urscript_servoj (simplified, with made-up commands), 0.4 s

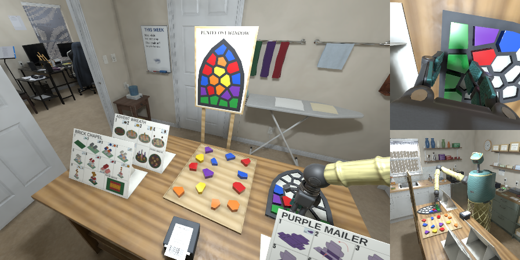R joints 143 59 3 124 -88 -45 -9, 535 -451 933, 1 0 -100, 80 -60 0, 59. Torso joints 758. Base. Head 0 33. Camera 138 -2 1627, 83 0 -55, 0 -100 0
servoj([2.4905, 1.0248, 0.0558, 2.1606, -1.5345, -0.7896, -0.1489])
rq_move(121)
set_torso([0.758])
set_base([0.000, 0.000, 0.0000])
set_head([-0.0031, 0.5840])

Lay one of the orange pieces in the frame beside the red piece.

servoj([2.3453, 0.8454, 0.2565, 2.1965, -1.4970, -0.7562, 0.0950])
rq_move(127)
set_base([0.000, 0.000, -0.0004])
set_head([-0.0007, 0.5845])
